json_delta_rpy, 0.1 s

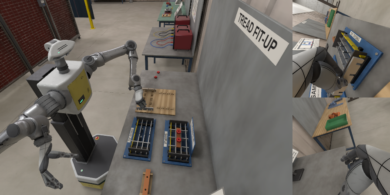R 340 -532 315, 78 3 -62, -20 -94 -29, 104, tips 9 -10 133, 25 112 135, 7 113 135, -11 113 131. L 553 95 95, 54 -7 -84, 2 100 -7, 0, tips 17 -44 134, 18 -58 136, 7 -48 68, -11 -47 60. Base. Camera 730 -753 959, -14 74 -66, 99 16 -3

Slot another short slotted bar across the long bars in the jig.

{"right": {"position": {"x": 0.2, "y": -0.4, "z": -0.2}}, "left": {"position": {"x": 1.3, "y": -23.9, "z": 0.3}}}
